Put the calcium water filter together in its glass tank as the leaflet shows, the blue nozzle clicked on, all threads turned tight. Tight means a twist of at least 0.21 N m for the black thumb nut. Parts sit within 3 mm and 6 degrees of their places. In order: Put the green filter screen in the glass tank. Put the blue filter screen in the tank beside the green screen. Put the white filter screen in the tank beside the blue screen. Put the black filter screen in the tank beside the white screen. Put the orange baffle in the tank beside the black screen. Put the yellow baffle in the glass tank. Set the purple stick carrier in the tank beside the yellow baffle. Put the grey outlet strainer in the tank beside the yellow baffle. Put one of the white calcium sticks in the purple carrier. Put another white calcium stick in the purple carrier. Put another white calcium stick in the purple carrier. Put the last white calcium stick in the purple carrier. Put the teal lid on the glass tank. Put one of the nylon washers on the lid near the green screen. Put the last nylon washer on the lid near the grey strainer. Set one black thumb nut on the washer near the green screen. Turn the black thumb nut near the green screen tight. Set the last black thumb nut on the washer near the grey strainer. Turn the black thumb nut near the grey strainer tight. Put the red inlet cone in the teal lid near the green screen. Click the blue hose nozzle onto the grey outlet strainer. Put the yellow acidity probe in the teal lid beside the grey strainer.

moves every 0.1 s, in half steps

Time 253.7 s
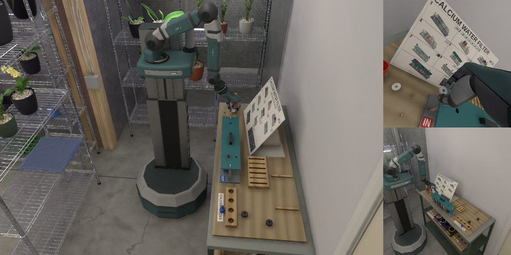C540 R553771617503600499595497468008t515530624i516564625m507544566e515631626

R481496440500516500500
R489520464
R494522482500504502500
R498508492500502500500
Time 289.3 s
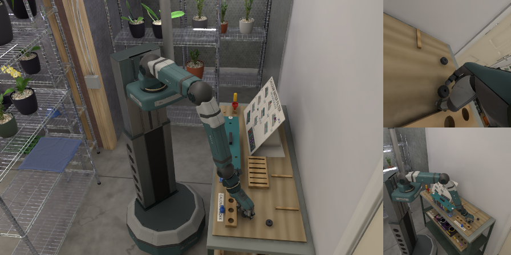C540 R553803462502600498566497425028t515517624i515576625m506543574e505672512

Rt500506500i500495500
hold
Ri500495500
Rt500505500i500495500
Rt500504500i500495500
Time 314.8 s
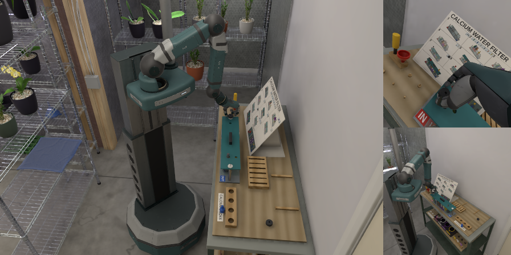C540 R549776612501599514599498511019t517523625i515571625m507543574e522636599

R492500486t500502500
Rt498499500
hold
hold
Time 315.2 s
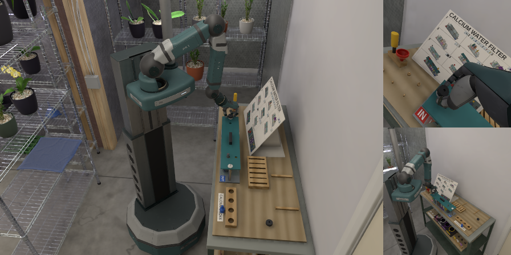C540 R549776611501599514599497510019t515523625i515571625m507543574e522637598

hold
Rt500506500i500495500
hold
Ri500494500
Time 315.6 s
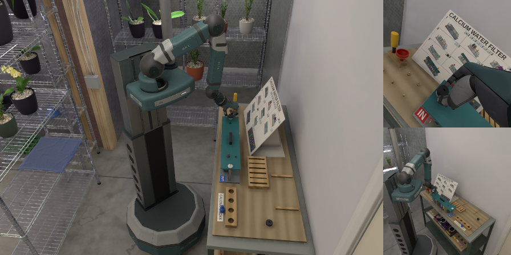C540 R549776611501599514599497510014t515526625i515568626m507543574e522637598

Rt500501500i500494500
Rt500503499i500497499
Rt500507498i501494498m500500499
Rt500510498i501492498m500500497
hold
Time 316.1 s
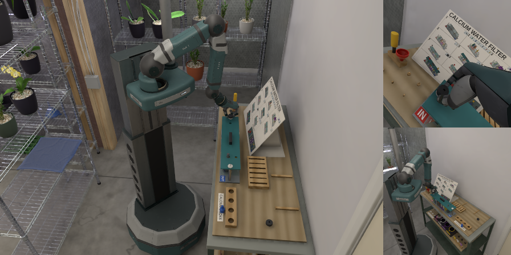C540 R549776611501599514599497510012t515527625i515566625m507543572e522637598

Rm500500497
Ri501492498m500500497
Rm500500497
hold
Rm500500497
hold
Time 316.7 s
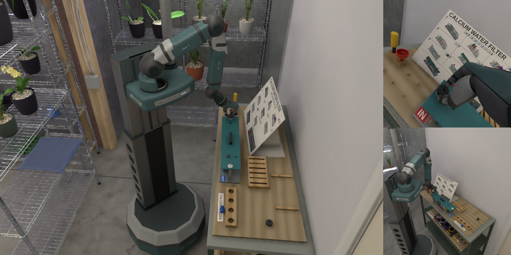C540 R549776611501599514599497510012t515527625i515566626m507543567e522637598

hold
Rm500500497
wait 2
Rm500501499
hold
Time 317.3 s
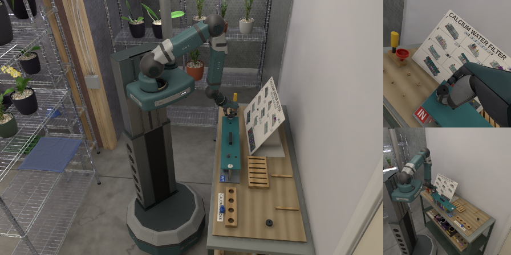C540 R549776611501599514599497510013t515527625i515566626m507544563e522637598

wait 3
Rt500504499i500497499m500500501
Rt500496500i500504500m500500502
Rt498495500i502505500m500500503
Rt492497500i507503500m500500503
Rt486502500i513498500m500500503
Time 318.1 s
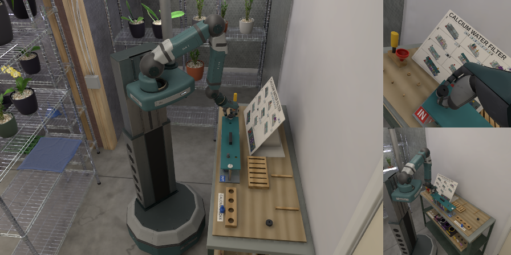C540 R549776611501599514599497510019t511523625i519570625m507544566e522637598

Rt484507500i515493500
Rt489508500i511492500m500500502
Rt497509500i503492500
Rt505510499i497490498
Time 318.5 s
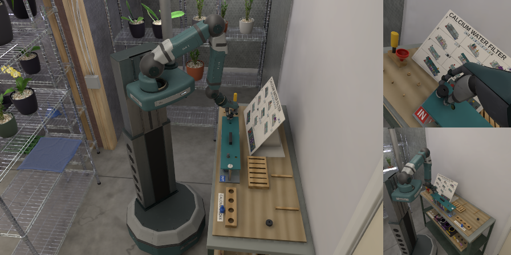C540 R549776611501599514599497510006t498532625i531562626m507544569e522637598

Rt508511499i494490497m500500501
Rt508506500i495492498
Rt508504500i495493498
Rt508504500i494494498
Rt509504499i493494498
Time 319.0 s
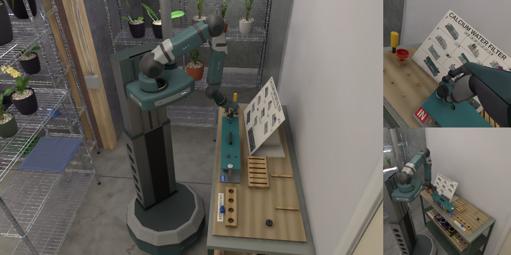C540 R549776611501599514599497510004t502534625i529561626m507544569e522637598

Rt511504498i493494497m500500501
R498500498t512504498i492494497
Rt513505498i493493497
Rt512506499i493493498
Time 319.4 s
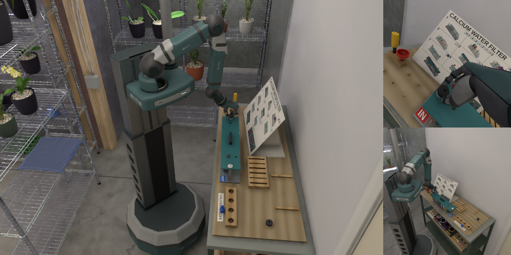C540 R549776612501599514599497511009t505531624i522565626m507544570e522637598

Rt511507499
Rt507498501i496501500
Rt506495500i498504499
Rt504494500
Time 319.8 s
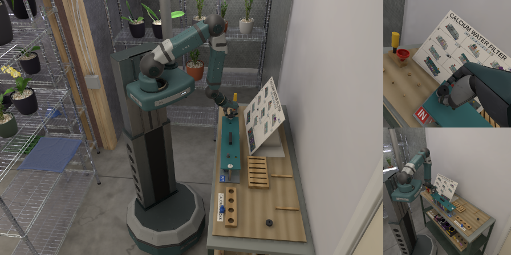C540 R549776612501599514599497511015t513527625i515568626m507544570e522637598

Rt497496500i504502500
Rt490500500i511499500
Rt484505500i515495500
Rt486508500i514492500
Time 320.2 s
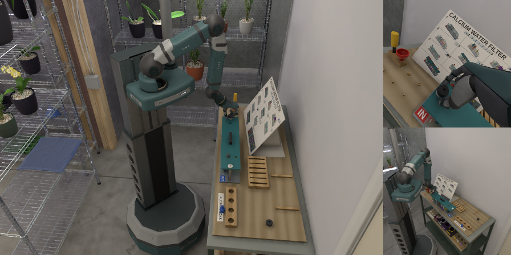C540 R549776611501599514599497510018t508523625i522570626m507544570e522637598

Rt493509500i506492500
Rt502511500i499491499
Rt508512499i494489498
Rt509507500
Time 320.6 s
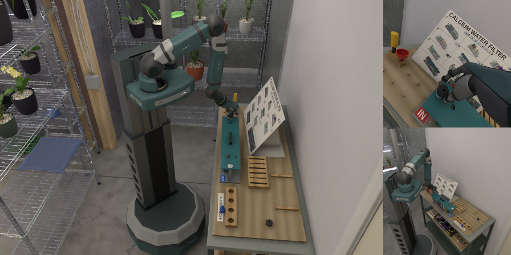C540 R549776611501599514599497510003t500535625i531561626m507544570e522637598

Ri495492498
Rt508503499i494493497
Rt509503499i493493497
Rt511503499i493493497
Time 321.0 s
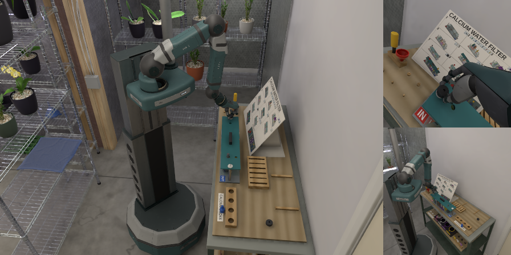C540 R549776611501599514599497510004t501534624i527563626m507544570e522637598

Rt513503499i493493497
Rt514504499i493493497
Rt514504499i493493497
Rt514504500i494492498
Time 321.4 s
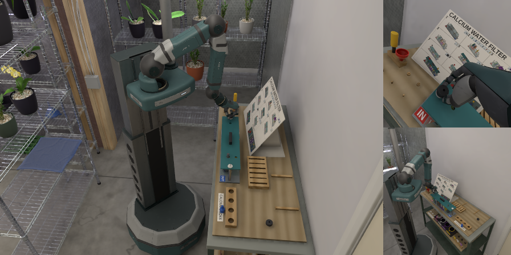C540 R549776611501599514599497510007t503532623i519565625m507544570e522637598

Rt512504500i497492498
Rt512500500i499496499
Rt511494501i499503500
Rt511492502i499505500
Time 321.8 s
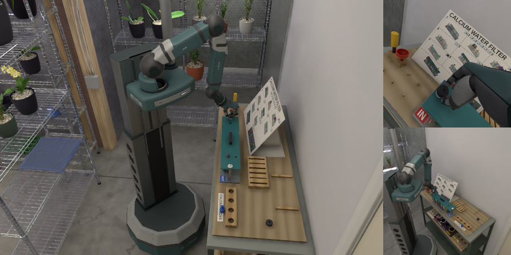C540 R549776611501599514599497511012t509528624i516567626m507544570e522637598

Rt506495501
hold
hold
hold
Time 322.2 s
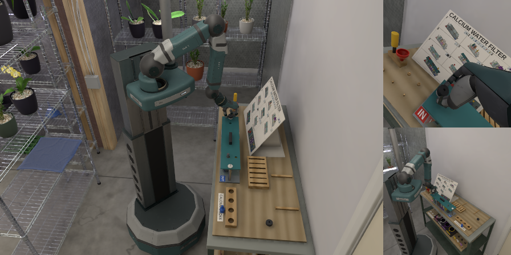C540 R549776611501599514599497510019t515523625i515570626m507544570e522637598

hold
Rm499500502
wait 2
R500500500504506500500i500501500m500500502
R500500498510514500500
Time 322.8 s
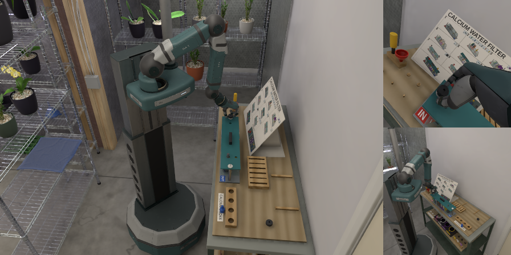C540 R549776611502599516600497507019t515523625i515571626m506544573e522637598

R498500496514518500500
R498500496514518500500m500500501
R500500498510512500500
hold
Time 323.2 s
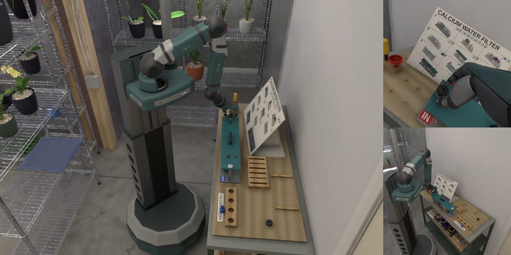C540 R549776611503597524600497497020t515523625i515572626m506544574e523638597

hold
Rt500504500i500496500
Rt500507500i500493500
hold
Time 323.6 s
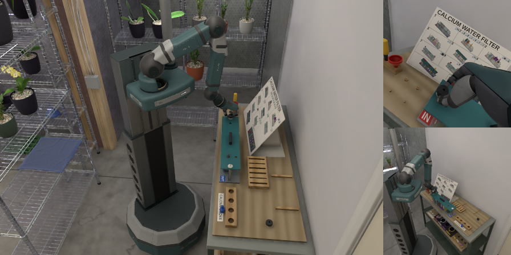C540 R549776611503597524600497497015t515526625i515568626m506544574e523638597

Rt500502499i500493499
Rt500505499i500495499
Rt501509498i501492498m500500498
Rt501511498i502491498m500500497
Rt501511497i502490497
Rm500500497
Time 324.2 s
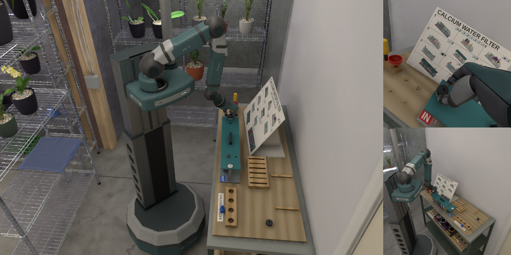C540 R549776611503597524600497497012t515528625i515566626m506544571e523638597

Rm500500497
Rm500500497
hold
Rt501510498i501491498m500500497
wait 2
Rm500500497
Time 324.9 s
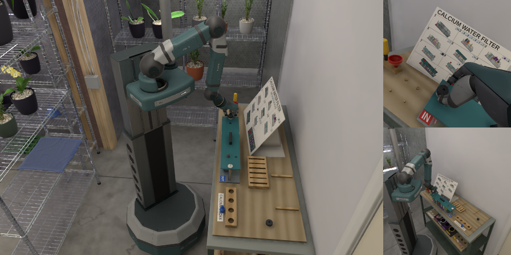C540 R549776611503597524600497497013t515528625i515566625m506544566e523638597

hold
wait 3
Rt501506499i501494499m500500501
Rt500497500i500503500m500500502
Rt499495500i501505500m500500503
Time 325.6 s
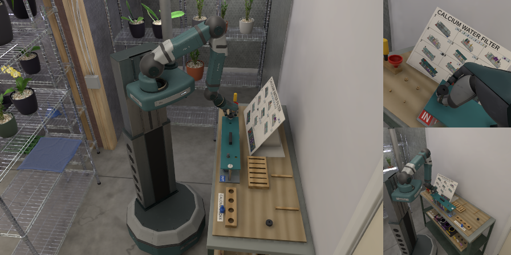C540 R549776611503597524600497497015t515526625i515568626m507544565e523638597

Rt494497500i505504500m500500503
Rt488501500i511499500m500500503
Rt484506500i515494500
Rt486508500i513492500m500500502
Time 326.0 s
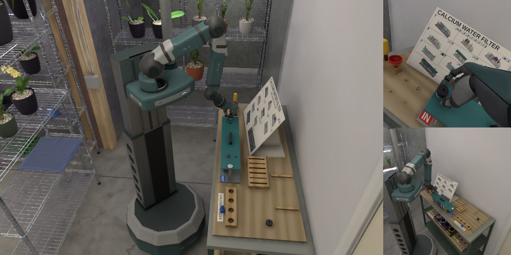C540 R549776611503597524600497497014t501526625i528567626m507544568e523638597

Rt494509500i506492500
Rt503510500i498491499
Rt508511500i494490498m500500501
Rt509507500
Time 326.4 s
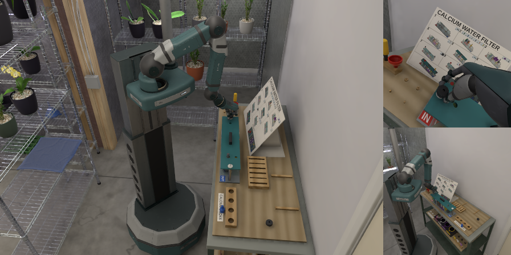C540 R549776611503597524600497497002t500535625i530561626m506544569e523638597

Rt508504500
Rt509504499i495493497m500500501
Rt509503499i493493497
R498500500t511503499i493494497
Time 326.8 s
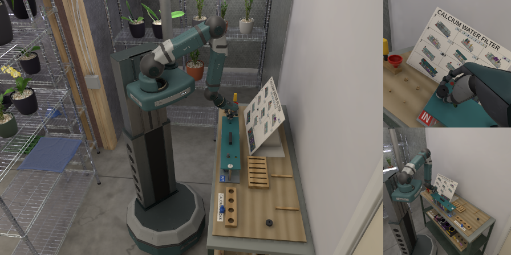C540 R549776611503597524600497497004t501534624i526563626m506544570e523638597

Rt512503499i492494497
Rt514503499i493494498
Rt514504499i493493498
Rt515504499i495493498
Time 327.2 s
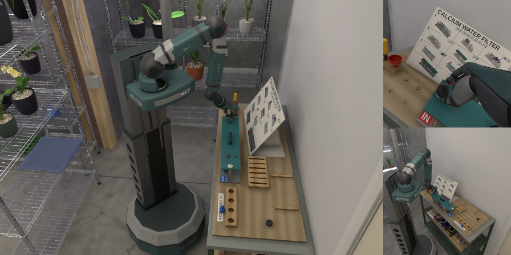C540 R549776611503597524600497497007t503533623i518565626m506544570e523638597

Rt512495502i496501500
Rt512492502i498504500
Rt510491502i499505500
Rt501495500i503503500
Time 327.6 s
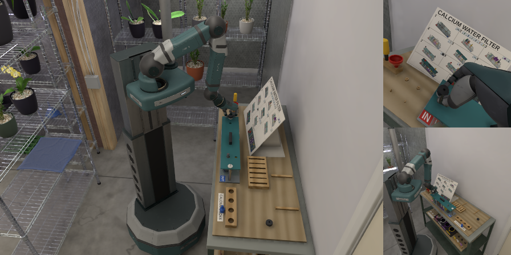C540 R549776611503597524600497497017t514525625i515570626m507544570e523638597

Rt491499500i509500500
Rt485504500i514496500
Rt485508500i515493500
Rt491509500i509492500
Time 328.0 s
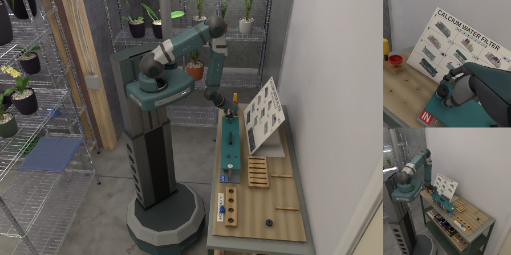C540 R549776611503597524600497497012t499528625i530566626m507544570e523638597

Rt500510500i502491499
Rt506511499i495490498
Rt508510499i494490497
Rt508505500i494492498
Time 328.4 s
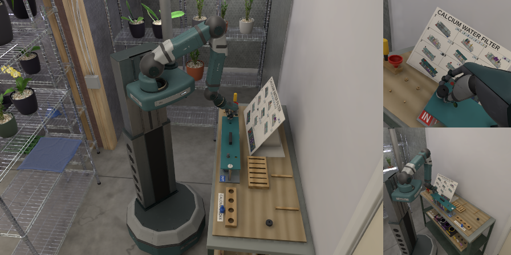C540 R549776611503597524600497497002t500536625i530561626m507544570e523638597

Ri494493498
Rt509503500i494493498
Rt510503499i493494497
Rt512503499i493494497
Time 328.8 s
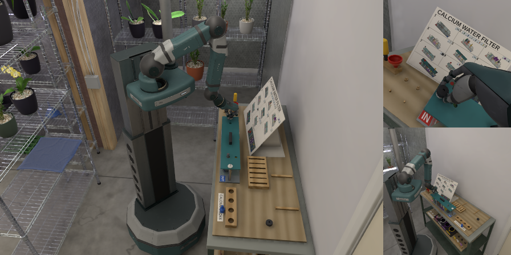C540 R549776611503597524600497497004t502534624i525563626m507544570e523638597

Rt513503498i493494497
Rt514503499i493493498
Rt514504499i494493498
Rt514505500
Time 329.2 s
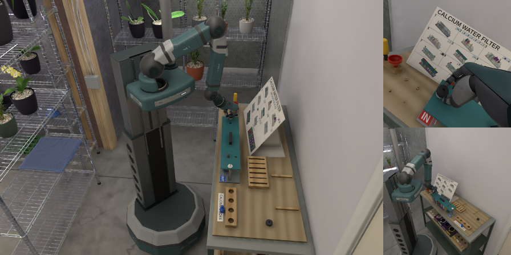C540 R549776611503597524600497497007t503533623i517566626m507544570e523638597

Rt512502500i498495498
Rt511495501i499501499
Rt511490502i500506500
R500498504
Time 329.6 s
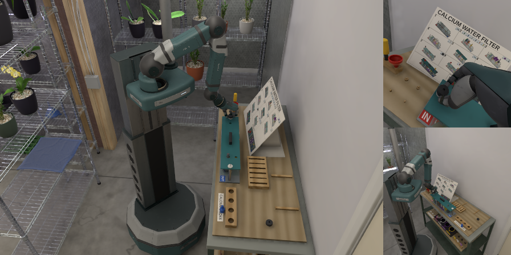C540 R549776611503597524600497497016t514526624i515569625m507544570e523638597

hold
R500500498
hold
hold
Rm500500502
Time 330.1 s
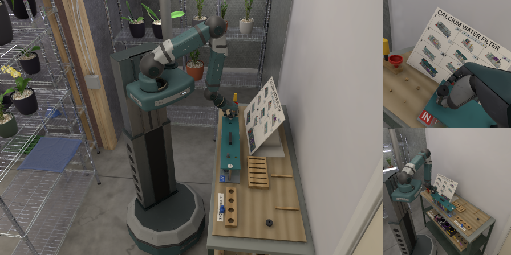C540 R549776611503597524600497497020t515523625i515571625m507544570e523638597

Rt500500499m500500504
Rm500499503
R500498500498496500500t500499500m500500502
R500498502490488500500
